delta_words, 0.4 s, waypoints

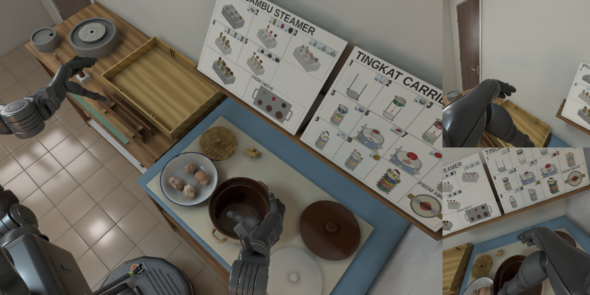R 51 755 245, -36 61 71, 92 9 39, 96, tips 15 -12 123, 21 106 124, 4 106 125, -13 107 122, -28 104 102. L -373 639 579, 66 60 45, 30 34 -89, 96, tips 15 12 123, 21 -106 124, 4 -106 125, -13 -107 122, -28 -104 102. Base. Camera 1140, -3 87 48, 100 4 0

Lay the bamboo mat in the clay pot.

R right 8 down 5 away 9 tipaway 0t500500500 L right 9 down 5 away 10 tipaway 0 B571511500
